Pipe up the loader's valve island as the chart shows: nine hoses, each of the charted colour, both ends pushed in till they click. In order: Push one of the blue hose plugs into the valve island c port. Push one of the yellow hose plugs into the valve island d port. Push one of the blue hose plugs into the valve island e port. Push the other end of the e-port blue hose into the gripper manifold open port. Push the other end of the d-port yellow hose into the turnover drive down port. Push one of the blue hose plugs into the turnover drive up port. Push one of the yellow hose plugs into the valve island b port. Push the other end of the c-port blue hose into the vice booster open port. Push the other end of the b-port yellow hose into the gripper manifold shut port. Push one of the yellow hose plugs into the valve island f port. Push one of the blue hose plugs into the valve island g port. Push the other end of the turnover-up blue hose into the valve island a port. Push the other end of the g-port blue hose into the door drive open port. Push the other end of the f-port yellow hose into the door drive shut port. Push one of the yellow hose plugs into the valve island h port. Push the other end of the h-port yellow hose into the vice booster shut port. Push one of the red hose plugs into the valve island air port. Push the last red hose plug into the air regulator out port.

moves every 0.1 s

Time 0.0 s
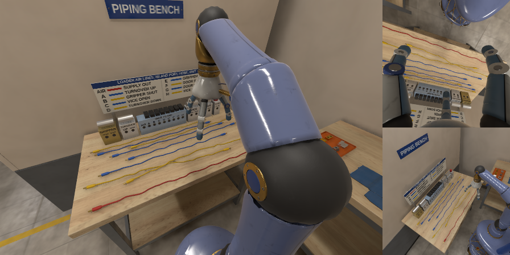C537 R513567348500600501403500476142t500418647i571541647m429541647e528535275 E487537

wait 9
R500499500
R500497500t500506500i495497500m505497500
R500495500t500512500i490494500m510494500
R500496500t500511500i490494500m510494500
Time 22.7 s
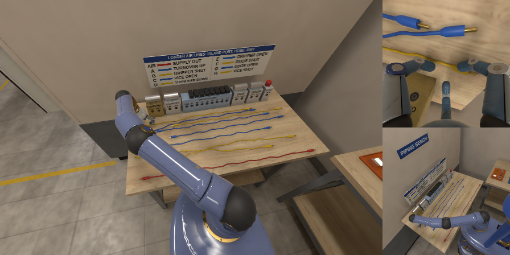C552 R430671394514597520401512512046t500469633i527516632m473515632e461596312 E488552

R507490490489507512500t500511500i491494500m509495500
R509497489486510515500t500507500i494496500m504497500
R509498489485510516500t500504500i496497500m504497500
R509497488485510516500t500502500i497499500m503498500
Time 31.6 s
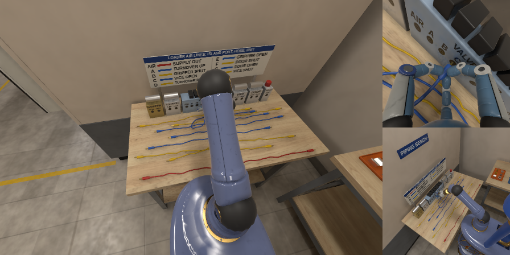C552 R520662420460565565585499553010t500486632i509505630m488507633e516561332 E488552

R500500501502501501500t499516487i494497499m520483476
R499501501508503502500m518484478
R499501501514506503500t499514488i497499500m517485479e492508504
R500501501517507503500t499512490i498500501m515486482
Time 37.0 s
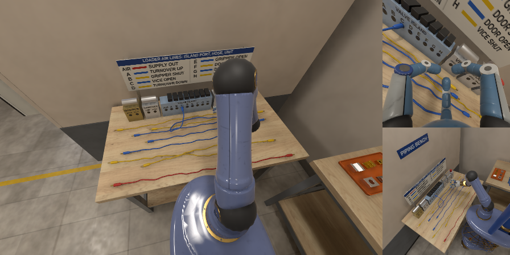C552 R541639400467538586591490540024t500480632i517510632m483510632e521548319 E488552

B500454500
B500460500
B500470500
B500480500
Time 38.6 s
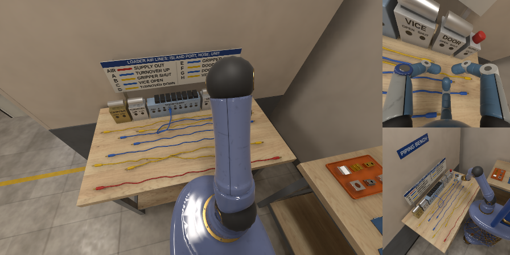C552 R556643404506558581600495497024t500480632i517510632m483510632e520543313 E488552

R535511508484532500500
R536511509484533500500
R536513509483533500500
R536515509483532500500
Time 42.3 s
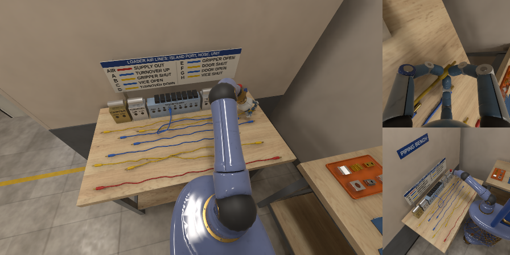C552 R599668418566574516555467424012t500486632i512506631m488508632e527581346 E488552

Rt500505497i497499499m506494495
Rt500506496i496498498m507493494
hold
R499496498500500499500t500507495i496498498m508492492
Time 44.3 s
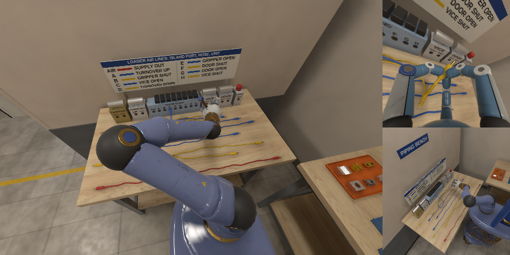C552 R525631390510536593599484496008t500486632i508504628m488507632e464567289 E488552

R444509499498477508500e510485497
R444513501496477508500t500516486m519483477e511487505
R445517504494478508500e512490514
R448522507492478508500i494496499m519483478e511496522
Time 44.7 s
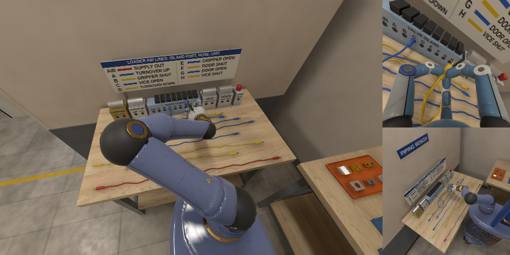C552 R500637391476541588596496528008t500486632i508504628m488507632e468562289 E488552

R452527512490479507500e509503530
R456532517488481506500t499515487i495497500m518483478e508510535
R463537521487484505500e506518539
R472540523487487503500i496498501
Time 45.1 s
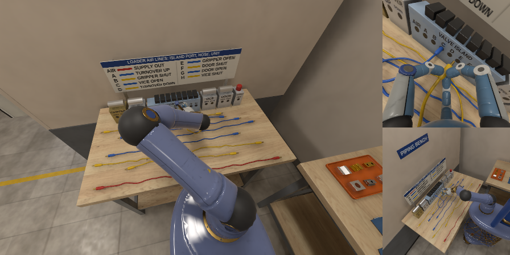C552 R481652398453552571586510550008t500486632i508504629m488507633e470567303 E488552

R482536521489492501500t499515487i497498502m517483478e513514536
R490527517492496500500t499515487i498499502e513508526
R496515510
R499505503i499499503m517484479
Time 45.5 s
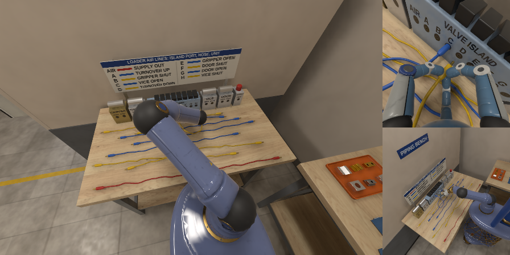C552 R477662404449558563583515554008t500486632i508504629m488507633e474572314 E488552

Rt499513489i500500503m515484481
Rt499510491i502501503m512487486
Rt499510491
Rt499511491
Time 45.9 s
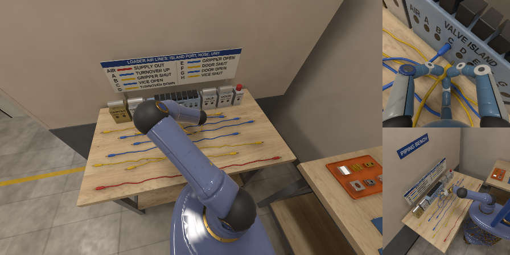C552 R477662404449558563583515554009t500486632i509505630m488507632e474572314 E488552

Rt499512490i500500502m513486484
Rm514486483
Rt499513489
Rt499513489i498499500
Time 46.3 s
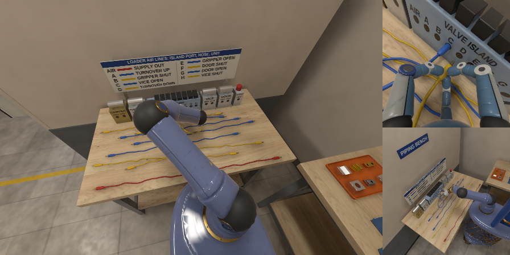C552 R477662404449558563583515554010t500486632i510505631m488507632e474572314 E488552

R500499502t499513489
R499498509e509494505
R498497512e513492508
R499498508t499514488m516485481e508494505
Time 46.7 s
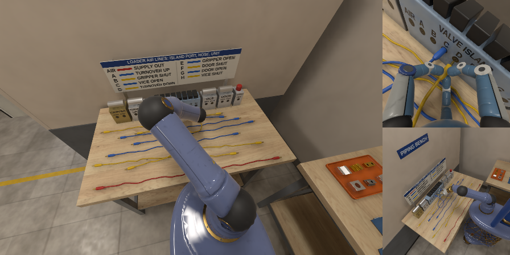C552 R477662407449558563583515554010t500486632i510505631m488507632e477571316 E488552

Rt499513489m514485483
Rt499513489m514486484
Rt499513489
hold
Rt499513489m514485483
R500499501
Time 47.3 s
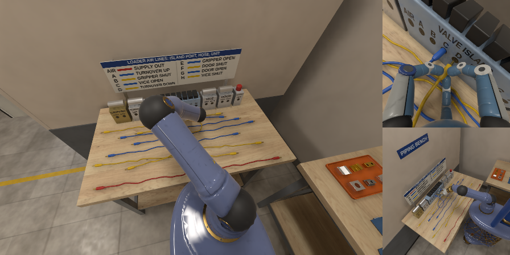C552 R477662408449558563583514554010t500486632i510505631m488507632e478570317 E488552

R500499503
R500499505
R499500506
R499500504
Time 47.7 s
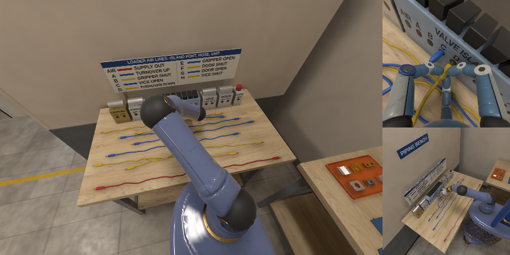C552 R476662410449558563583515554010t500486632i510505631m488507632e478571318 E488552

hold
Rt499513489
Rt499513489
Rt499515487i496497499m517484480
R499500501507505502500t499517486i494496497m519483478
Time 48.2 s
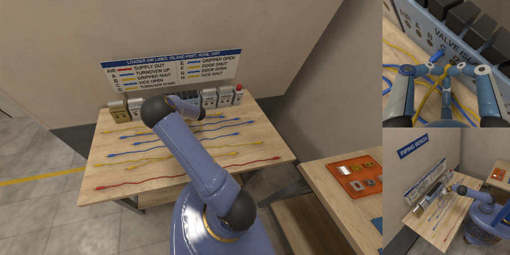C552 R476661410449557564583514553010t500486632i510505632m488507632e478571318 E488552

R498501501516511504500t499517486m518483478e477519489
R498501501522514504500t499515487m518483479
R499500501524515504500t499514488i496498498m517484480
R501500501t500515490i484491485m520488484
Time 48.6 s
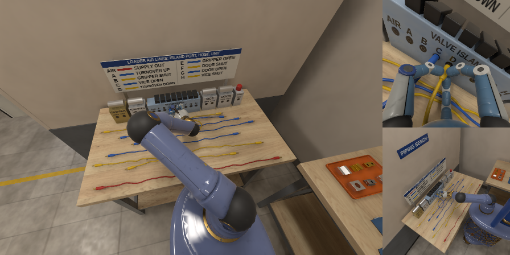C552 R476661411459534585591507541009t500487631i508504631m488507632e468581313 E488552

R501499502501501500500
R501499502497498499500
R500499502498498500500t500515490i487493488
Ri488493490m519488484
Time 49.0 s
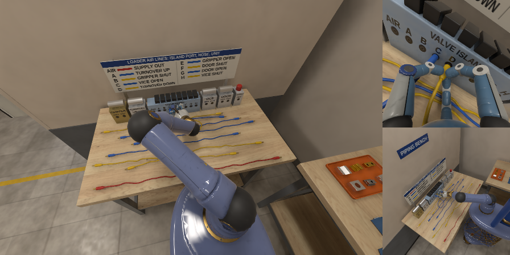C552 R476661411459535584591507541007t500486633i506503628m488508633e468580313 E488552

R500500501500500500500
R500500501t500514490i489494491m518489484
Rt500514491i490494492m518489485e498503499
Rt500514490i489494491m519488484
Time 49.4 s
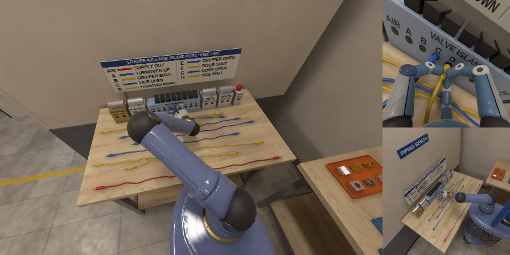C552 R476661411459534585591507541007t500487633i506504629m488508633e468581313 E488552

R500500502t500517488i486492488m522487480
R500500503t500517487
R499500506i486492487
R498500509m522486479
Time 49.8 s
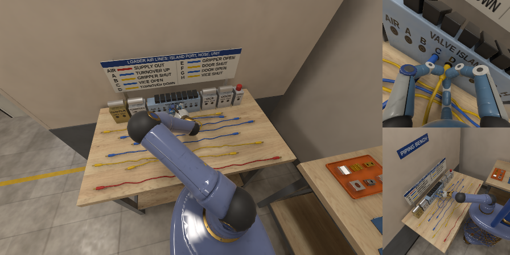C552 R476661412459535585591506541007t500487633i506503628m488508633e467581313 E488552

R498499510
R498499511
R498500510
hold
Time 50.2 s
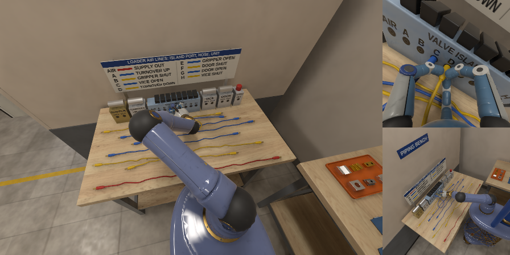C552 R475661414459535584591507541007t500487633i506503627m488508633e468581315 E488552

R499500504
R500500498
R501500497e497501497
hold
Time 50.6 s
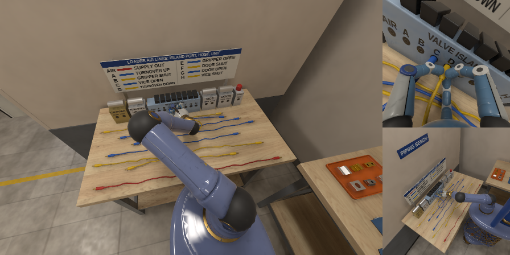C552 R476661412459534585591507541007t500487633i506503627m488508634e468581313 E488552

hold
R501500498t500515489i488493491m520487483
R501500497t500507496i495497497m509494494
R502498494t500499500i499500500m500500499
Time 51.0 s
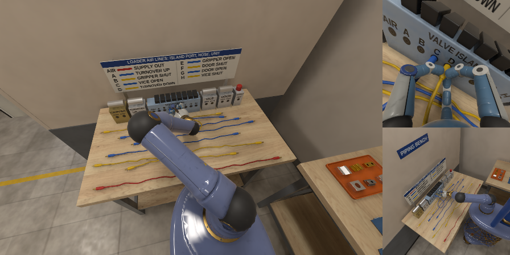C552 R476661412459534585591507541007t500487634i506503628m488508634e468581313 E488552

R504496491i501500499m499500499
R508491489t500498499i502501499m498500499
R512485489499501500500t500498499i503502500m497501499
R519476488496506499500t500494500i508505503m495502500e508470483
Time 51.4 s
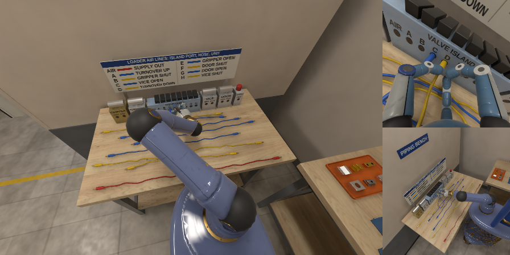C552 R480656407461535585592507539012t500484633i507504627m486509633e469576311 E488552

R527469486492513498500t500495500i509505505e512457472
R538473486488519498500i508504504e519453470
R548482489485523497500i505503503e524458476
R553490493484524497500m500500499e527465484
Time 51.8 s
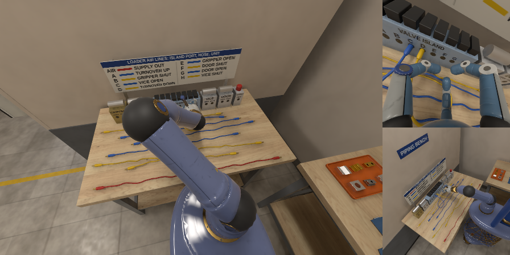C552 R499647402487552585599508510023t500480633i516509632m483511633e477558300 E488552

R554494494484525497500e529472493
R556498496484525496500e533476501
R555501496484524496500e532482508
R556504497484525496500e529489514
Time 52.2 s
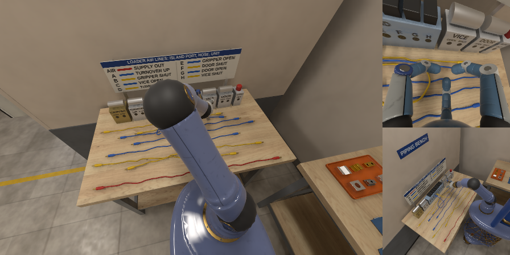C552 R520647400514568572597503478024t500480633i517510632m483510632e490548300 E488552

R556506498485525496500e528495521
R555509499485525497500e526502527
R555511499484525497500
R553515499484525497500
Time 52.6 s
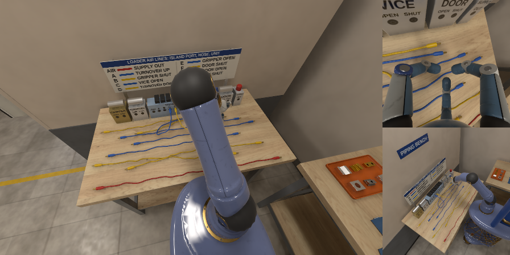C552 R549652399543581540579487441024t500480633i517510632m483510632e501548312 E488552

R549518500485524497500
R538521500487520497500
R527522499490515498500
R513514499495508499500
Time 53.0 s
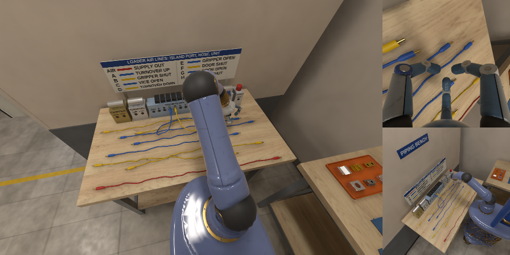C552 R564661397553584512560473425024t500480633i517510632m483510632e506560328 E488552

R504504500498503499500
hold
R500500500
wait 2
R500499500
hold
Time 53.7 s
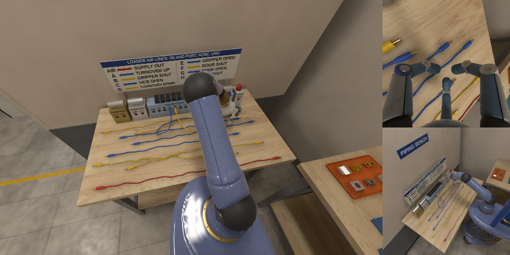C552 R565661398554584511559472424024t500480633i517510632m483510632e506561329 E488552

hold
hold
R516510513501509500500i501500500m499500500
R530522525501516500500
R527532522500514501500
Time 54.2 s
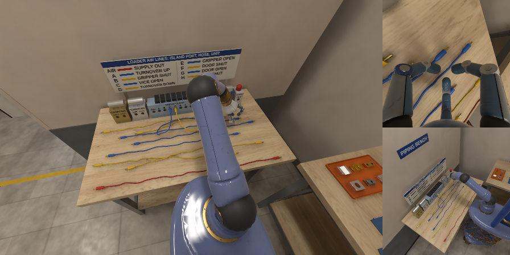C552 R569664401554584507552472419024t500480633i517510632m483510632e510569337 E488552

R515532513501509501500
R505519509
R500507510501500500500
R498500507500493500500
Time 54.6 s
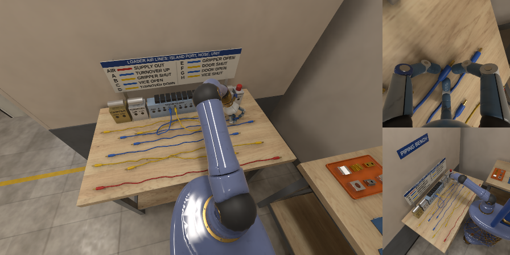C552 R575674408554584501543473414025t500480633i518510632m482510632e513580343 E488552

R498499502500485500500
R499498500501482500500
R500498499501484500500
R500499499500490500500
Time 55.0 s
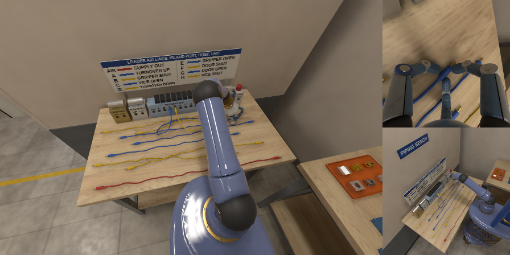C552 R574674409553584512559473424025t500480633i518510632m482510632e513574341 E488552

R500500498
hold
hold
hold
R501503500500499500500
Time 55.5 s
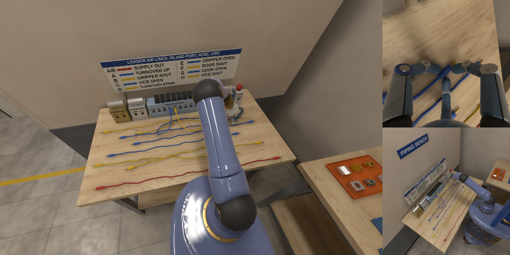C552 R574674408552584515564473428025t500480633i518510632m482510632e513573340 E488552

R501505499t500503499i498499500m502499500
R500504499500499500500t500506499i496498500m504498500
Rt500505500i496498500
R501502499500500500500t500504500i496498500m504497500
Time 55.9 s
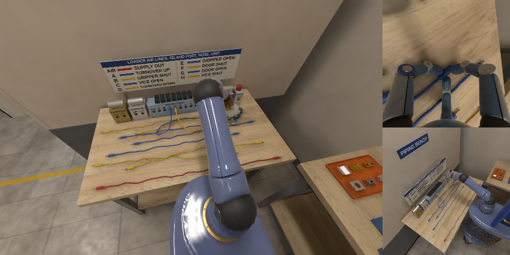C552 R574675408552584516565473429018t500484632i515509632m485509632e513573340 E488552

Rt500503500i500500501m504497500
R500502500t500498500m504497500
Rt500502498i495497497m504497497
hold
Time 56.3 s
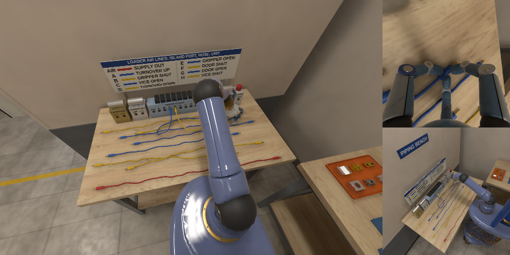C552 R574675408552584516565473429015t500485632i515508632m488508633e513573340 E488552

R500501500m502498497
R500496500501500496500i496498499e494500498
R500489500502500492500i498499500e484501496
R499482500503500489500t500504498i499499500m504497497e474503494
